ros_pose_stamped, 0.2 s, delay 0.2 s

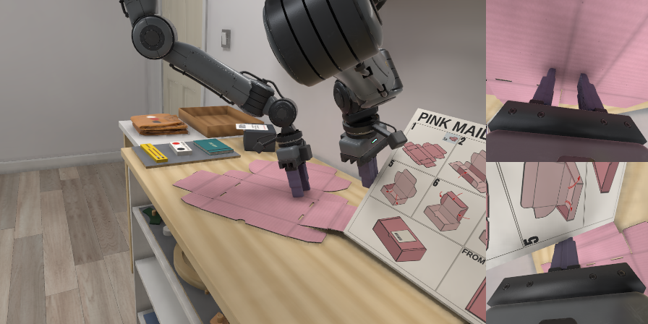R 493 -188 115, 38 -1 -93, -91 -17 -37, 0. L 466 6 19, 19 -28 -94, 83 56 0, 40. Base. Camera -92 -693 402, 45 83 -34, 89 -46 6
right_pose: {position: {x: 0.4927, y: -0.1884, z: 0.1150}, orientation: {x: -0.751, y: 0.632, z: -0.151, w: 0.118}}
right_gripper: {position: 0.0000}
left_pose: {position: {x: 0.4656, y: 0.0057, z: 0.0186}, orientation: {x: 0.462, y: 0.870, z: -0.079, w: 0.154}}
left_gripper: {position: 0.0397}
base: {forward: 0.0000, left: 0.0000, turn_left: 0.000}

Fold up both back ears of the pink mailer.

right_pose: {position: {x: 0.4901, y: -0.1957, z: 0.1155}, orientation: {x: -0.747, y: 0.637, z: -0.155, w: 0.113}}
left_pose: {position: {x: 0.4512, y: 0.0108, z: -0.0003}, orientation: {x: 0.467, y: 0.870, z: -0.075, w: 0.139}}
left_gripper: {position: 0.0398}
base: {forward: 0.0000, left: -0.0001, turn_left: 0.000}
